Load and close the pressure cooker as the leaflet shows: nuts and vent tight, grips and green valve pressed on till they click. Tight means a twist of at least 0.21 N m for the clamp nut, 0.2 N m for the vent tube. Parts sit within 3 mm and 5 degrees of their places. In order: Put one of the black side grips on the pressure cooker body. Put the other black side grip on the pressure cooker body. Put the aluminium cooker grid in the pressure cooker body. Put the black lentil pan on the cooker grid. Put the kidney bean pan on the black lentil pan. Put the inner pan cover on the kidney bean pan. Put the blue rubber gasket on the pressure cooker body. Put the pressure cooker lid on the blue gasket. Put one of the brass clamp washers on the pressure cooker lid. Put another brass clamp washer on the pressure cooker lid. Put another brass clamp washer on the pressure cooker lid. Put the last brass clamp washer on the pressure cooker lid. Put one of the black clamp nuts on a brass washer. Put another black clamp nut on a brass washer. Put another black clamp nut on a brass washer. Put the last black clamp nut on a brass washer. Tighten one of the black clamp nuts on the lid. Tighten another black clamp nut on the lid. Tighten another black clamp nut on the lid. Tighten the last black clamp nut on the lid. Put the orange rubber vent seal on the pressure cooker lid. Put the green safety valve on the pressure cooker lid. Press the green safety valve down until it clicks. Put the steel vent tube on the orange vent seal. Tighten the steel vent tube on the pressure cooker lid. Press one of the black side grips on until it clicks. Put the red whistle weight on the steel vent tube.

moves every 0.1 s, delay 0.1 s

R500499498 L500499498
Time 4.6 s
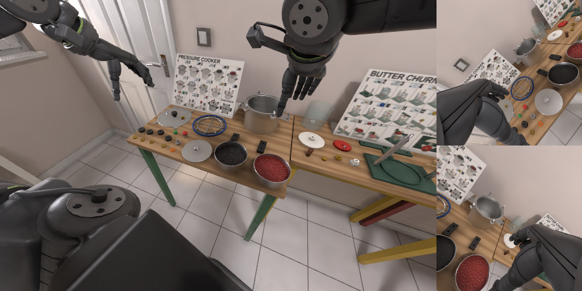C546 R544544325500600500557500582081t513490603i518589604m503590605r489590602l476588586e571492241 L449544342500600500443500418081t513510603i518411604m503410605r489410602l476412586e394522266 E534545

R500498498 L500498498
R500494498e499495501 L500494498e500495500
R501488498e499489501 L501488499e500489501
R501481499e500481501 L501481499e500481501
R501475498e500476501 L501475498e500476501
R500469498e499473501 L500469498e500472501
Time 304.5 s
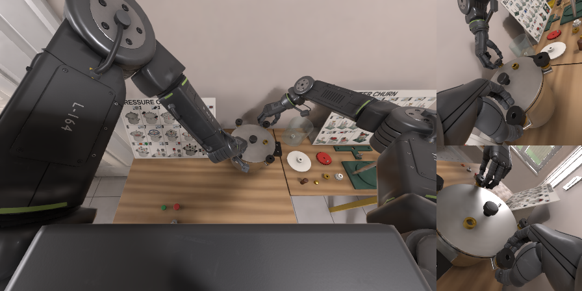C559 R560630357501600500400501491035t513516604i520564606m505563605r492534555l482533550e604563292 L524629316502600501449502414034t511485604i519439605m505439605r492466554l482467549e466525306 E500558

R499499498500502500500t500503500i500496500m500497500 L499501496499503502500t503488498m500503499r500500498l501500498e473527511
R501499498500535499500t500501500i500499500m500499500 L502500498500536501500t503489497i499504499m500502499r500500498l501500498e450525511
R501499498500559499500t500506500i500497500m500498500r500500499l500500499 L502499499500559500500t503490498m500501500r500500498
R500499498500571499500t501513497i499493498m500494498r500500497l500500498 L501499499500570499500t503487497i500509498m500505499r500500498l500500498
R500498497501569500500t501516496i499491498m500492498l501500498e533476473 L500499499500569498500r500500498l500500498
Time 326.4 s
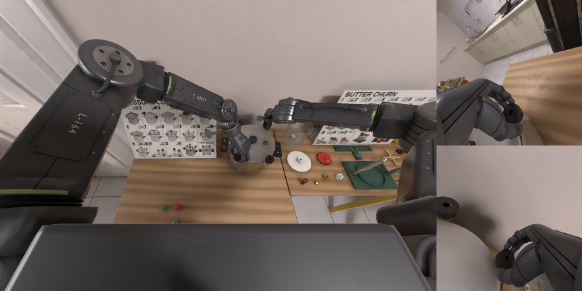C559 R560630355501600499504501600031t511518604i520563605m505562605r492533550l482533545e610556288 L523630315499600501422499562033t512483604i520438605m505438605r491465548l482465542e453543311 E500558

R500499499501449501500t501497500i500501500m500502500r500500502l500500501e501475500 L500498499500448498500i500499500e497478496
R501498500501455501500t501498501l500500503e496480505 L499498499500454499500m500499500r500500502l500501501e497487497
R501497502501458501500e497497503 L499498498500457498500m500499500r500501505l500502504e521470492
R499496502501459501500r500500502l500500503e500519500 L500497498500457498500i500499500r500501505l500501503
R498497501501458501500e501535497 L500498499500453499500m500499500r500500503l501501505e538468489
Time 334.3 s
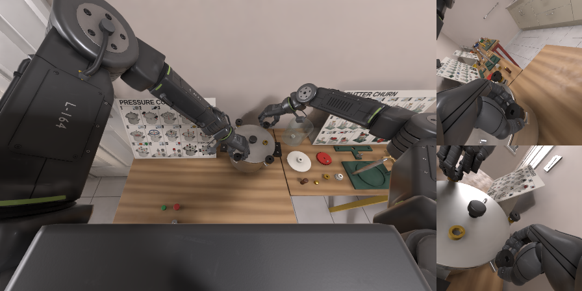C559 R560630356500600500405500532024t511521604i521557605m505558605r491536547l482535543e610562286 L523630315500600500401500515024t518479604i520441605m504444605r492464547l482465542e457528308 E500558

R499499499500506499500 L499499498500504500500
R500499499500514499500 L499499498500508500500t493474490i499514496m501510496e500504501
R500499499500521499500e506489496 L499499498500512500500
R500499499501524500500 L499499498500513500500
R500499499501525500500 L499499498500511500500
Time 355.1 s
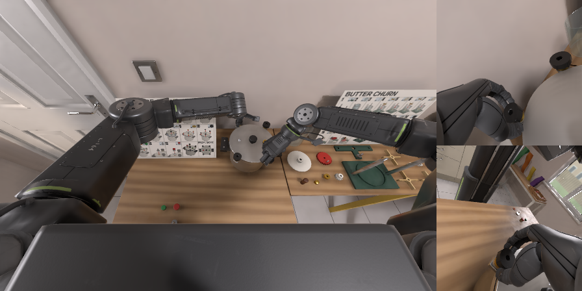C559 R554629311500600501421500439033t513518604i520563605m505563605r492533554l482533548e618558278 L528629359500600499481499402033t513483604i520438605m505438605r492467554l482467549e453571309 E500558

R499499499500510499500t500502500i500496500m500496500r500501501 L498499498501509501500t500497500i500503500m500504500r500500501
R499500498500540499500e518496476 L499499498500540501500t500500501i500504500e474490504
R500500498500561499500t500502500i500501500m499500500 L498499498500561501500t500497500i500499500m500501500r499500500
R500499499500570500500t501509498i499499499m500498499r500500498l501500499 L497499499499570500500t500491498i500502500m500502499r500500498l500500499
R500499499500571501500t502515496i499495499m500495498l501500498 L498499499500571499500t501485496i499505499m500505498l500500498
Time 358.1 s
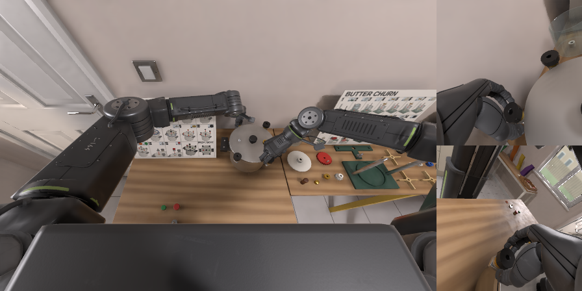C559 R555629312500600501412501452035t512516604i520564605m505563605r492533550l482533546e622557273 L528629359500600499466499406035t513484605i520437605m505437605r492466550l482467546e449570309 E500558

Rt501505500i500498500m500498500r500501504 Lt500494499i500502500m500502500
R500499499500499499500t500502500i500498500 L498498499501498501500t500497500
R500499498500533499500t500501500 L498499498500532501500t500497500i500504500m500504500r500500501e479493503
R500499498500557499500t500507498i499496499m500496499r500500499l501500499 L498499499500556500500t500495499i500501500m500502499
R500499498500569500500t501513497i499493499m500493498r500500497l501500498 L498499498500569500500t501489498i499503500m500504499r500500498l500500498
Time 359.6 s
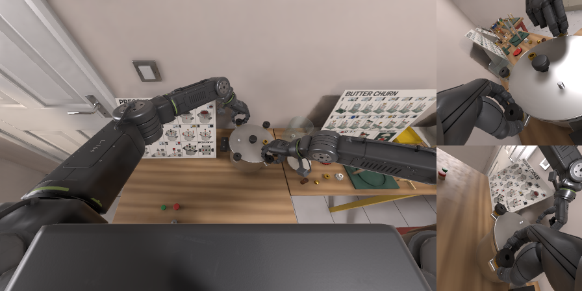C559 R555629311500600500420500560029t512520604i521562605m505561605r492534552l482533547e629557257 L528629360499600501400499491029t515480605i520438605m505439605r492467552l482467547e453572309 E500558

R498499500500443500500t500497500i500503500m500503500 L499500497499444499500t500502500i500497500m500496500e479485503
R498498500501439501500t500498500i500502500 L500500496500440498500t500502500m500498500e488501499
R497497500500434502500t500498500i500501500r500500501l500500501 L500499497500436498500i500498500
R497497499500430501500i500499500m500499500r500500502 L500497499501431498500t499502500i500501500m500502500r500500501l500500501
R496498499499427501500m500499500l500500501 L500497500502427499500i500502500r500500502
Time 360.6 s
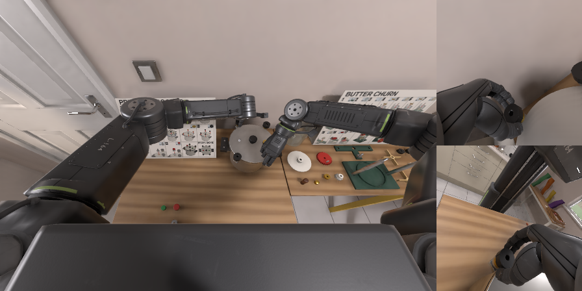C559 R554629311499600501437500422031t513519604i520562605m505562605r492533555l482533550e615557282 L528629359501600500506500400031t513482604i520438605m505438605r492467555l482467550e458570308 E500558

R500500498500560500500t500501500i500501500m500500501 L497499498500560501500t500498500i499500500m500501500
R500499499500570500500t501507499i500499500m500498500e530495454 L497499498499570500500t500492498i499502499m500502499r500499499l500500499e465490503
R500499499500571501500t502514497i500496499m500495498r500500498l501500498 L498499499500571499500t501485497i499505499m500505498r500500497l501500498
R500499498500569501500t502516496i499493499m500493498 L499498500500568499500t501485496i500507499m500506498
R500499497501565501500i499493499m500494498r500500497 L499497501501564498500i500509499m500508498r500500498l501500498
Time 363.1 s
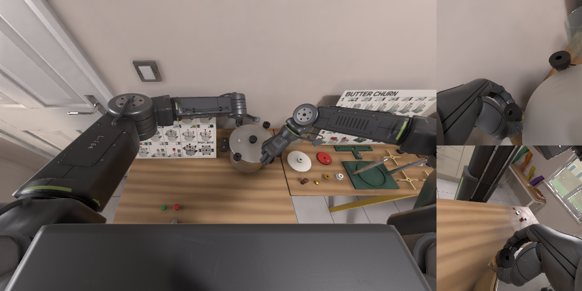C559 R554629311501600501410501456028t512520604i520560605m506560605r492534555l482533549e619557277 L528629359499600499462499408028t513480605i520439605m505440605r492466555l482467550e452568310 E500558

R500499499500568501500t502513497i499493499l501500498 L498498500500567499500i499508498l501500498
R500499498501565501500t502514496i499491498m500493498r500500498l501501498 L499497501500563498500t500487497i499511498m500510498r500500498l501500498
R499499497501562501500r500500498 L499497501501562498500m500510497r500500498
R498498498501556502500t501513497i498490498r500500498l500500498e508510475 L500498500500557497500i499510498r500500498l500500498
R498498498501540503500 L500498499500541497500t499488496i499509498m500508497r500500498l500500498
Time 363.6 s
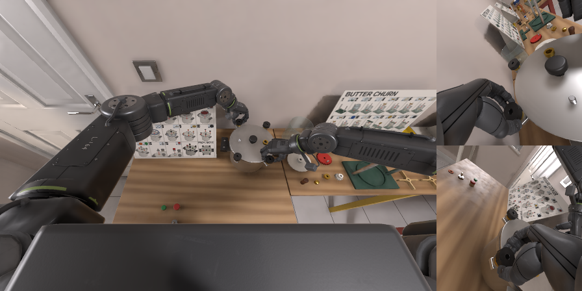C559 R555630311502600499410502544025t512522604i520561605m505559605r491534551l483533546e628555261 L528629360497600500404498472025t514478604i520439605m505441605r492466551l483467547e448569309 E500558

Rr500500498l500500498 L500498498500523497500t498490497i499506498m500505498r500500498
Lt498492498i499504499m501504499r500500498l500500498
R498498499501503500500t502511498i499493499m500495499r500501498 L499498498500503499500i500504499l500499498
Rt502509498i499494499m500497499l500501499 Lt499488497i500506499m500505498r499499499
Rt502509498i500495499 Li499507499m500506498
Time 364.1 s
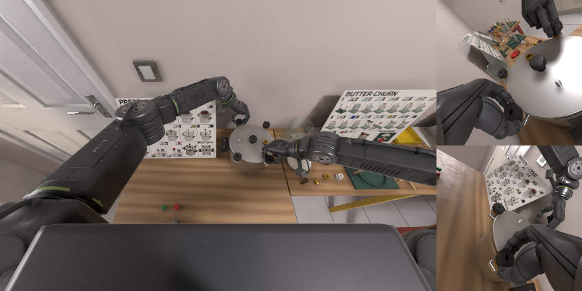C559 R555629311500600500426500567026t512521604i520559605m505558605r492534548l482533544e629557256 L528629360500600500400500500026t513479604i520440605m505441605r492466549l482467544e455572308 E500558

R499499499t502507498i500496499m500498499r500501499 Lt499487497i499507499m500507498r500499499l500499499
Rl500501499 Lm500506498r500499499
Rt501506499i499497499l500501500 Lt499488497r500499499
Rt501508498i499495499 L499497498t500490498i499505499m500505499
Rt501510498m500497499 Lt499492498i499504499m500504499r500499499
Ri499494499m500496499r500501500 L498496498t499493499i499503500m500503499r500499500
Rt502511498 Lt499494499l500500501
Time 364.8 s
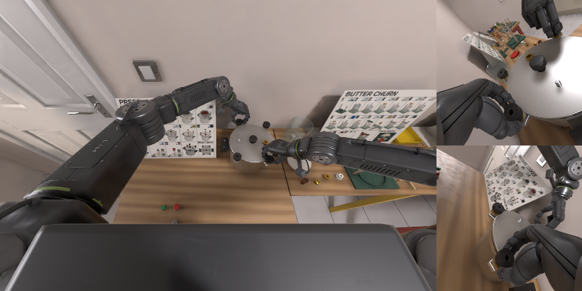C559 R555629311500600500426500567026t512521604i520560605m505559605r492535547l481535543e629557256 L528629360500600500400500500026t513479604i520440605m505441605r492465547l482465543e455572308 E500558

Rl500500499 Li500503499r500500502
Rr500500499 Lt499496499i500502499m501502499l500500502
Rt501510498 Lt499497499r500501502l501501502
Rt501508498i499495499m500497499 Lm500502499l500500501
R498499499500499500500t501504499i500497499m500498499 L499498498500499500500t500499500i500501500m500501500
R498499499500497500500t501500500i500501500m500501500r500500501 L499499498500498500500t500501500i500499500m500499500r500499499l500500499
R499499499500486499500t500499500 L498499499500486500500t501502500i500498500l500500499
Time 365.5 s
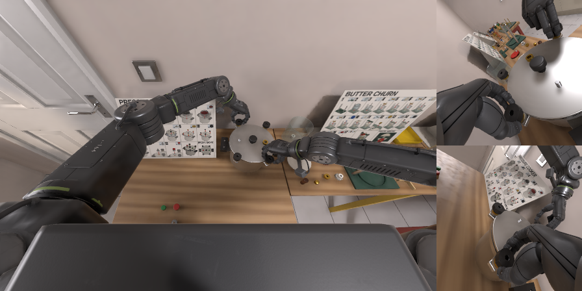C559 R555629311500600500426500567026t512520604i520560605m505559605r492536547l481535542e629557256 L528628360500600500400500500028t512480604i520439605m505440605r492465550l482466545e454572308 E500558

R499500498500469499500t500499500i500502500m500502500 L498499499500469500500t501502500i500497500m500498500e477489503
R499500499500454499500t500498500i500502500m500503500 L498499498500453500500t500502500i500497500m500497500
R498499500500444500500t500497500i500503500m500503500 L498500497500444500500t500504500i500496500m500496500e477484503
R498498500500439501500t500497500i500503500m500503500 L499500495500441499500t500504500i500498500r500502503l501501503e488499500
R497497500500435502500t500497500i500502500l500500501 L500499496500436498500i499500500r500501503e499511497
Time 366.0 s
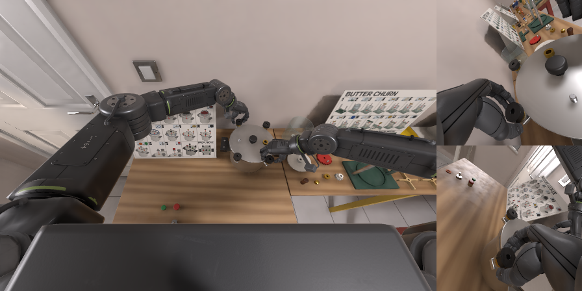C559 R555630311502600500405502531033t512518604i520563605m505562605r492536548l481535542e628556260 L528629360498600500409498459035t512484605i520436605m505437606r492464549l482466544e447567310 E500558

R497497499500431502500t500499500i500499500m500499500r500499504l501498502 L501498498501431498500t500499500i500502500m500501500r500500502l500501502e515514497
R497498499500427501500m500499500r500499503l501498504 L501497500502427499500t500499500r500500502l500500501
R497498499500426500500t501501500r500498507l501498507e464501553 L500498500502425499500t500498500r500501504l500501503e545504498
R497498499499442500500e468496544 L500498500502441500500i500502500m500502500e543495499
R498498499499466499500t501506500i499498500m500498500r500499503l500500503 L499498499502466500500t500494499i500502500m500503499l500500502
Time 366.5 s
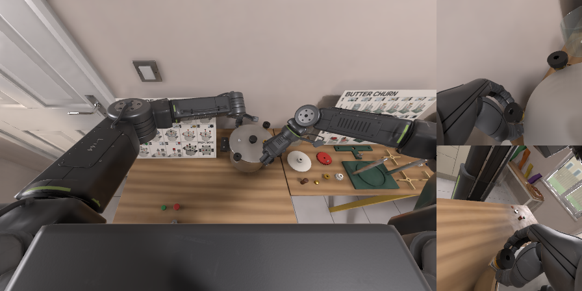C559 R554629311500600501419500442035t512516604i520563605m505563605r492535552l482533547e619558277 L528629359500600498478499403036t512485605i520436605m505436606r492466553l482467548e452571309 E500558

R499499499499503499500t500503500i500497500m500497500r500500501 L499498499501502501500t500497500i500503500m500504500l500500501e503488503
R500499498500535499500t500501500i500499500m500499500 L499499498500535501500t500498500i500501500m500502500e477491503
R500499498500559500500t500506499i500497499m500497499r500500499l500500499 L498499498500558501500t501493499i500503499m500503499r500500499l500500499
R500499498500570500500t501513497i499493499m500494498r500500498l500500498 L498499498500570500500t501486497i499507499m500507498r500500497l501500498e465492503
R500499498500571501500t502516496i499492499m500493498r500500497l501500498 L497499499500571499500t501484496i499508498m500508497
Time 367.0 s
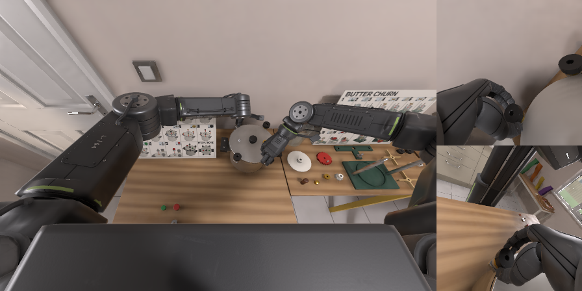C559 R554629311500600501418501443029t512519604i520561605m505561605r492534555l482533550e618556278 L528629359500600499477499403029t513481604i520439605m505440605r492466555l482467550e453568309 E500558

R500499499500569501500l501501498 L498498500500568499500i499509498m500509497l501499498
R500499498501565501500t503515496i499491498m500493498r500500498l501501498 L498498501501564498500m500510497r500500498l501500498
R499499498501563501500r500500498l500500498 L498498501501562498500r500500498l500500498
R498499498501560502500t502512497i499492498m500494498l500500499 L499498501500560498500t500489497i499507499m500508498
R498498498501545502500t500505499i499497499m500497499r499500500e505510482 L500498499500545497500t499495499i500503500m500503499r499500500
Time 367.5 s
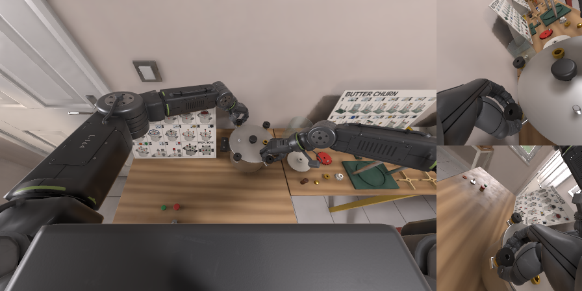C559 R555630312502600500405502532025t512522604i521560605m505559604r492534551l483534546e627555261 L528629360498600500408498460026t514478604i520440605m506440605r492466551l483467546e448568310 E500558

R498498499501524502500t500499500i499500500m499500500r500500501l500500501 L500498498500525497500t499500500i500501500m500499500r500500501l500500501
R498499499501495501500i500501500m500501500 L499498499500495498500t498501500i500499500
R498499499501469500500t501499500i500502500m500502500 L498498499500469500500t499501500i500498500m500498500e479487503
R498499500500452500500t501498500i500503500m500503500 L498499499500451500500t499501500i500497500m500497500
R498498500500443500500t500497500i500503500m500503500 L498500496500443499500t499502500i500497500m500496500e480483504
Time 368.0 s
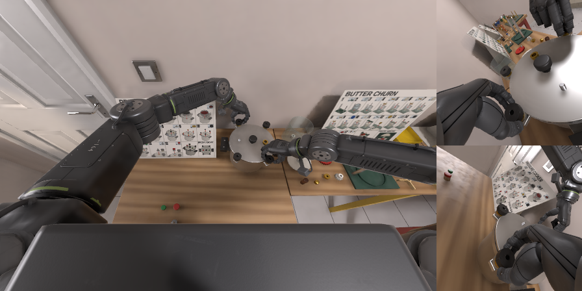C559 R555629311501600500417501555029t512520604i521562605m505561604r492534552l482533547e628557257 L528629360499600500401499485030t514481604i520438605m506439605r492466552l482467547e451571309 E500558

R498498500500439501500t500497500 L499500496500440498500m500498500e490499500
R497498500500434501500t500497500r500500502l500500501 L500499496500436498500t500503500r500500501l500500501e503510498
R497498499500430502500t501499500i500499500m500499500 L501498499501430498500t499501500i500502500m500502500r500500502e518514497
R497498499500426501500l500499502 L501497500502426498500t499501500i500502500l500500501
R497498499499428501500t500501501m500499501r500500502l500500502e464499553 L500497500502427499500t499498500r499500503l500500503e545507497
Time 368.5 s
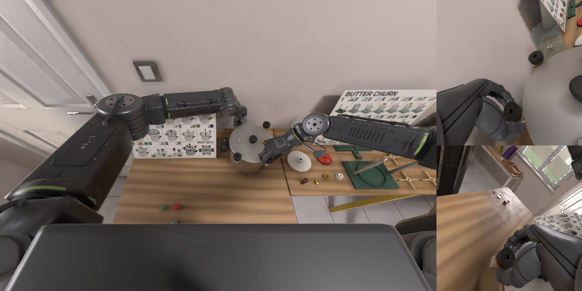C559 R555629311501600501403501475035t512516604i521564605m505564604r492534553l482533548e623557270 L528629359499600498444498417035t513483604i520436605m506436605r492466553l482467547e447569310 E500558

R498498499499446500500t500501500i499500500m500501500l500500502 L499498499502446500500l500500502e540500498
R499498499499473499500t500506500i499497500m500498500r499500500l501500500 L499498499501472501500t500493499i499503500m499503500r499500500
R499499499500510499500t500504500i500496500m500496500r500500501l500500501 L498499499501509501500t500498500i500504500m500504500r500500501e496491502
R500500498500541499500i500496500 L499499498500540500500t501496500i500502500m500502500r501500500
R500500498500562499500i500499500m501500500e528495461 L498499498500561500500t501490498i500503499m500503499r500499498l500500498
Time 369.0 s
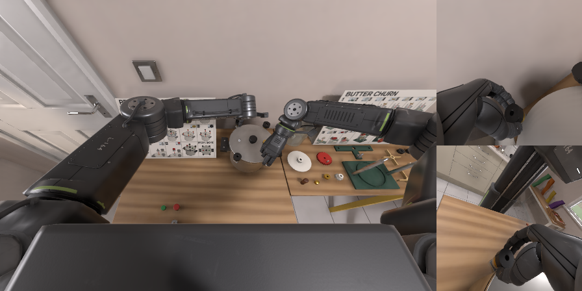C559 R554629311499600500435500424029t513520604i520561605m505561605r492533555l482533550e615557282 L528629359500600500503500400029t512481604i520440605m505440605r491466555l482467550e458569309 E500558

R500499499500570500500t501509498i499497499m500499499r500501498l500500499 L497499498500571500500t501484496i499506498m500505498r500500497l501500498
R500499499500571501500t503515496i499495499m500495498r500500497l501500498 L498499499500571500500t500486496i499507498m500506498
R500499499501568501500t503515496i499494499m500494498 L498498500500568499500t500486496i499510498m500509497r500500498l501499498
R500499498501565501500t503515496i499492498m500493498r500500498l501500498 L499497501501564498500t500488497r500500498
R498498498501562501500i499491498r500500498l500500498 L499497501501562498500r500500498l500500498
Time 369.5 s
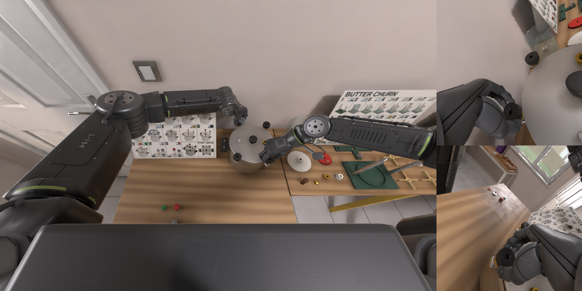C559 R555630311502600500400502502026t513522604i520561605m505560604r492534553l482533549e625555266 L528629359498600499425497434025t513477604i520439605m505439605r492466553l483467547e447567310 E500558

R497498498501557502500t501510498i499493499m500495499e509508475 L499498500500558497500t500490498i499507499m500507498l500500499
R497497499501540503500t500503500i499498500m500498500r500500501l500500501 L500498499500541497500t499496499i499502499m500502499r500500501
R498498499501518502500t501500500i500501500m500501500 L499498499500519497500t499499500i499500500m500499500l500500501
R498499499501489501500t501500500i500502500 L499498499500489498500t499500499i500499500m500498500
R498499499501465499500t501499500i500502500m500502500 L498498499500465500500t499500499i500498500m500498500e478486504
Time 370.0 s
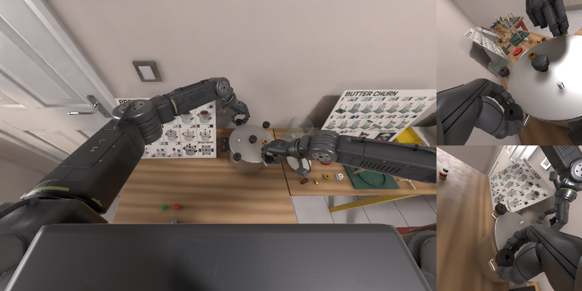C559 R554629311500600500423500564028t512521604i520561605m505560605r492534553l482533548e628557257 L528629360499600500400499495028t514480605i520439605m505440605r492466552l482467546e453572309 E500558

R498499500501450499500t501499500i500503500m500503500 L498499498500449500500t499501499i500497500m500497500
R498498500500442500500t500498499m500503500 L499500496500443499500t500502500i500496500m500497500e482487503
R498498500500438501500t500498499i500501500 L500500495500439498500t500502500i500497500m500499500e492502499
R497498500499433501500t500497500m500501500r500500501 L500499497500434498500t500503500i500499500
R497498500499429501500i500498500m500499500l500500501 L500497499501429498500i500503500m500501500r500500502l500500501
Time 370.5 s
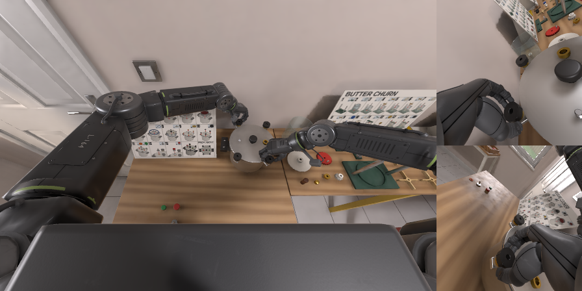C559 R555630311502600500400502508033t513518604i520565605m505564605r492534553l482533548e626556264 L528629359498600499420498439034t513481604i520435605m505436605r492466552l482467547e446567310 E500558

R497498499499426501500r500500502 L500497500502426499500i500503500
R497498499499430501500t500502500i500497500m500498500l500500501e465500550 L500498500502430499500t500498501m500502500r500500503l500501503e546501498
R498498498499451500500t500502500i499499500m500500501l500500501 L499498499502451500500t500500501m500500501
R499498499499480499500t500507499i499497500m500498500r499500499l500500499 L499498499502479501500t500495500i500502500m500502500r500499500l501500501
R500499498500517499500t500503500i500496500m500496500r499500501l500500501 L498499499501516501500t500498500m500502500r500500501l500500501
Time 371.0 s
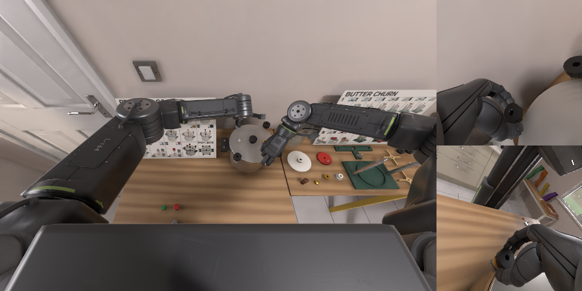C559 R554629311499600501434500425032t513517604i520562605m505563605r492534555l482533550e615558282 L528629359501600499500499400033t513482604i520437605m505438605r492466555l482468549e457570309 E500558

R500500498500546499500t500503500i500498500m500498500r499500500l501500500e521496472 L499499498500545501500t500498500i500501500r500500501e472492504
R500500498500564500500t501508499i500495499m500497499r500500499l500500499 L498499498500564500500t500492498i500503499m500503499r500500499l500500499
R500499499500571500500t502515496i499493498m500494498r500500497 L497499498500571500500t500486496i499506499m500506498r500500497l501500498
R500499499500570501500l501500498 L497498499500570499500t501486496i499507499m500507498
R500499499500568501500t503515496i499492498m500492498r500500498l501501498 L498498500500567499500t500487497i499509499m500508498r500500498l501499498
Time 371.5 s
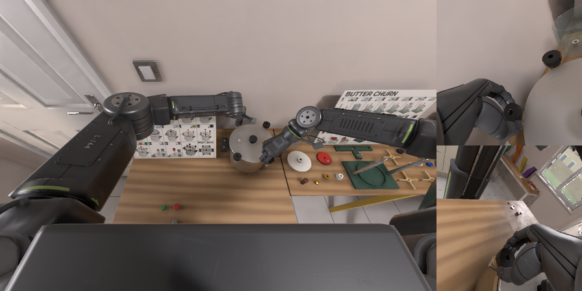C559 R555630311501600501405501468027t512521604i520560605m505560605r491534554l482533549e622556272 L528629359499600499451499413027t514478604i520439605m505440605r492466554l482467549e449567310 E500558

R499499498501564501500i499491498r500500498 L499497501500563498500t500489497i499510498r500500498l501500498
R498498497501562502500r500500498l500500498 L499497501500561498500m500509498r500500498l500500498
R498498498501555502500i498490498r500500498l500500498e508509476 L500498500500556497500r500500498l500500498
R498498499501538503500 L500498499500539497500t499488497r500500498l500500498
R498498499501521502500r500501498l500500498 L500498498500522497500
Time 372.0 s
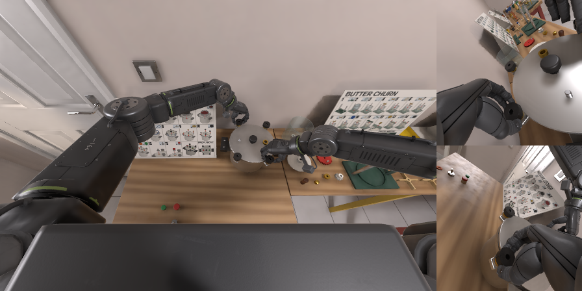C559 R555630311502600499415502552026t513522604i520560605m506560605r492534551l482534546e628556258 L528629360498600500402498481025t515478604i520439605m505440605r492466551l482467546e451571309 E500558

Rt502513496i499492498m499494498r500501498 Lm500506498r500500498l500499498
Rt501510498i499494499m499496499l500501498 Li499507499
Rr500501499
Rt502513497i499493499m500495499r500501499 Lt499488497i499506499m501505498r499499499l500499499
Rt501510498i499495499m500497499 Lt499490497m501504498
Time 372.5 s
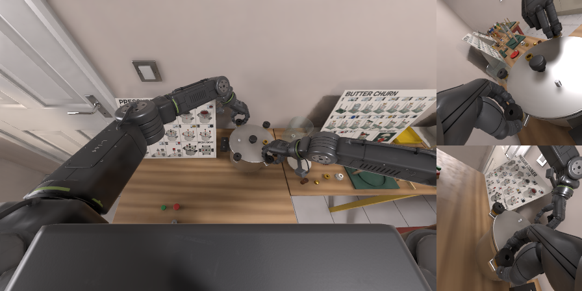C559 R555629311500600500426500567026t513521604i520560605m505559605r492535548l482534543e629557256 L528629360500600500400500500026t514479604i520440605m504441605r492466549l482466543e455572308 E500558

R498499499501499500500t501504499i500498499m500499499 L499498498500499500500t499495499i500502499m500502499r500500499
R498499499501497500500t500501500i500500499m500500499r500499501 L499498498500497500500t500501500i500499500m499500500r501501501l500501501
R499499499500484499500t500499500i500501500m500501500 L498498499500484500500t500501500m499499500
R499499499500467499500t500499500i500502500m500502500 L498498499500467500500t500501500i500498500m500498500e475487503
R499499499500452499500t500498500i500502501m500503501 L498499499500452500500t500501500i500497500m500497500
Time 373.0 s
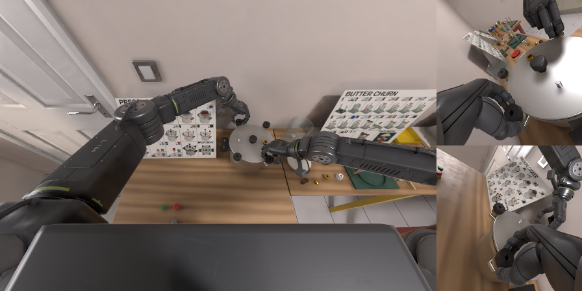C559 R555629311500600500423500564029t513519604i520561605m505560605r492534548l482535543e629557256 L528629360500600500400500496029t514481604i520439605m504440605r492466549l482466544e454572309 E500558

R498499500500444500500t500496500i500503500m500504500 L498500497500444500500t500503500i500496500m500496500e478484503
R498498500500439501500t500497500i500503500 L499500495500440499500e487500499
R497497500500435502500t500497500i500501500l500499501 L500499496500435498500t500503500i500499500e500511497
R497498499499430501500t500499500i500498500m500499500r500500503l500499503 L501498499501430498500t500501500i500502500m501501500r500500502l501501502e516514497
R496498499499427501500i500498500 L501497501502427499500
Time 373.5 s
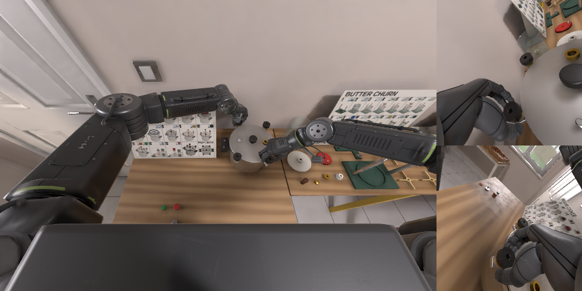C559 R555630312501600501400501496036t513516604i520565605m505564605r492534548l482534543e625557266 L527629359498600499428498430036t513484604i520435605m504436605r492467549l482466544e446569310 E500558

R497498499499427500500t500502500r500500506l501499506e464501553 L500498500502426499500t499499500r499500506l500500506e546504498
R497498499499445500500e470496541 L500498499502444500500
R498498499500470500500t500506499i500497500m500498500l501500503 L499498499502469500500t500494499i500503499m500502499r499499503l500500503
R499499498500506499500t500503500i500496500m500497500l500500501 L498498498501506501500t500497500i500504500m500503500r500499501
R500500498500538499500t499500500i500499500m501500500e517497478 L498499498500537501500i500502500m500501500e476493504
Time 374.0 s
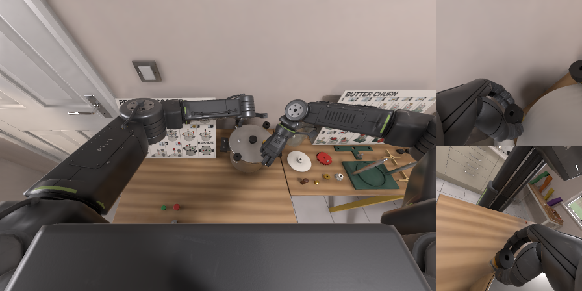C559 R554630311499600500437500423032t513518604i520562605m505562605r492534555l482533550e614557282 L528629359501600500505500400033t513482604i520438605m505437605r492466555l482467550e458571308 E500558

R500500498500560499500t500505499i500498499m500498499 L498499498500560501500t500492499i499503500m500503500r500500499l500500499
R500499499500570500500t501512498i499495499m500495499r500500497l500500498 L498499499500570500500t501486497i499506499m500505499r500500497l500500498
R500499499500571501500t502516496i499492498m500493498l501500498 L497499499500571499500m500506498l501500498
R500499499500568501500e522493459 L498498500500568499500t500486497i499510498m500509498r500500498l501500498
R500499498501565501500t503514496i499491498m500494498r500500498l501500498 L498498501501564498500r500500498l501499498
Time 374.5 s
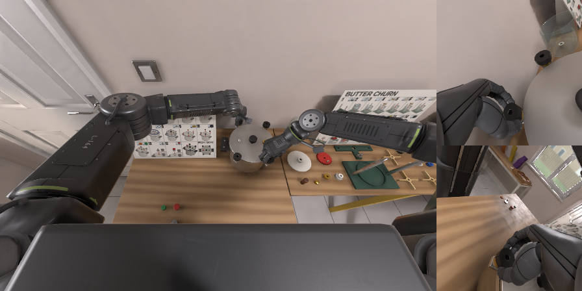C559 R554630312502600500402502481026t511521604i520560605m505559604r492534553l482533548e623556270 L528629359498600499439498421026t514478604i520439605m505439605r492466553l482467548e447568310 E500558

R499498497501562501500r500500498 L499498502501562498500t500488497r500500498l500500498
R498498497501559502500t502511498i499492499m499495499e510510471 L499498501500559497500t500490497i500508498m500507498
R497498498501543503500t501504500i499497500m500498500r500500501l500500501 L500498500500543497500t499496499i500503499m500502499r500500501l500501500
R498498499501522502500t501500500i500501500m501500500 L500498499500522497500t499499500i499500500m500499500l500500501
R498498499501492501500t501499500m501501500 L499498499500492498500t499500500i499498500m500498500
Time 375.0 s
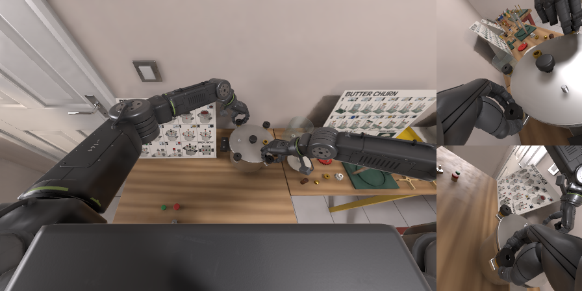C559 R555630311501600499419501559026t511522604i520560605m505560605r492534551l483533547e628556258 L528629360498600500401498490027t515479604i520440605m505440605r492466551l482467546e453572309 E500558

R498499499501467500500t501499500i500502500m500502500 L498499499500467500500t499500499i500497500m500497500e478488503
R498499500500451500500t501498500i500503500m500502500 L498499498500450500500t499500499i500497500m500497500
R498499501501443501500i500503500m500502500 L498500496500443499500t499503500i500496500m500496500e479487503
R498498501500438501500i500502500m500502500 L500499495500440498500m500498500e490502499
R497497500500433501500t501498500i500499500m500501500r500500501 L500499497500435498500t499504500i500499500r500500501l500500501
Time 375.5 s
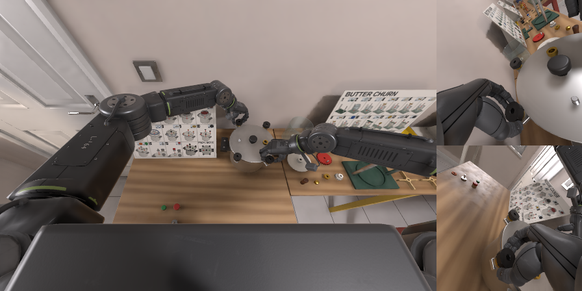C559 R555630311502600500404502527032t511519604i520564605m506562605r492534552l482533548e627556261 L528629360498600500411498454033t514481604i519436605m505436605r492466552l482467547e447568310 E500558

R497497499500429501500m500499500r500500502l500500501 L500497499501430498500t499502500i500502500m500502500r500500502
R497498499500427501500t501498500m500499500 L500498500502426499500l500500501
R497499499499429501500t500501500i500498500m499498500r500500502l500500502e465502550 L500497500502428499500t499498500m500502500r500500503l500500502e545503498
R498499498499449500500t500502500i500499500m499500500 L500498499502448500500t499499500m500501500r500500502e540494500
R499499499499476499500t501507499i499497500m500498500r499500500l500501500e484491522 L499498499502475501500t500494500i500502500m500502500r500500501
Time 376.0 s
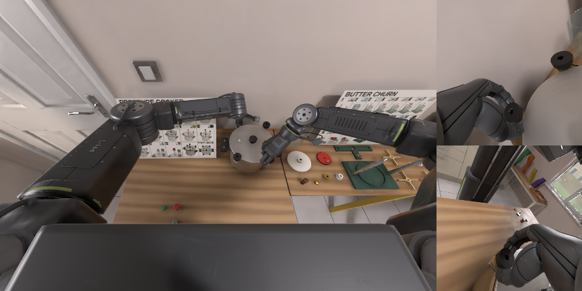C559 R554630312499600501422500437033t512517604i520563605m506562605r492534554l482533549e618559278 L528629359501600499483499401035t513484604i519436605m505437605r492466554l482467548e453572308 E500558

R500499498500513499500t500503500i500496500m500496500r500500501l500500501 L498499499501512501500t500499500e495488504
R499499499500543499500t500504500i500498500m500498500r500499500l501500500 L498499498500542501500t500497500i500504500m500504500
R500499498500563499500t501509498i499495499m500496499r500500498l500500498 L497499499500563500500t500497500i500501500m500501500
R500499499500571500500t503515496i499493498m500494498 L498499498499571500500t501490498i500504499m500504499r500500498l500500499
R500499498500571501500m500495498r500500497l500500498e527493454 L498498499500571499500t501485496i500507498m500507497l501500498
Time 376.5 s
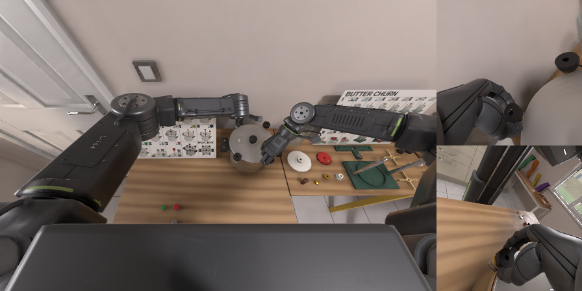C559 R554629312500600501415501448027t511520604i520560605m505560605r492534555l482533549e619556277 L528629359499600500472499404029t513481604i519439605m505440605r492466555l482467550e452568310 E500558

R500499498500568501500t504515496i499492498m500494498r500500498l501500498 L498498500500567499500i499508498r500500497
R500499497501565501500r500500498 L499497501501563498500i499510498m500509497l501499498
R499498497501562501500i498491499r500500498l501500498e512505468 L499497501501561498500t501488497r500500498l501500498
R498498497501556502500t502510498i499493499m500496499l500500499 L500497500501557497500t500491498i500507499m500506499l500500499
R497498498501539503500t500503500i500498500m500499500r500500501l500500501 L500497498500540497500t499497500i500502500m500501500r500500501l500500501
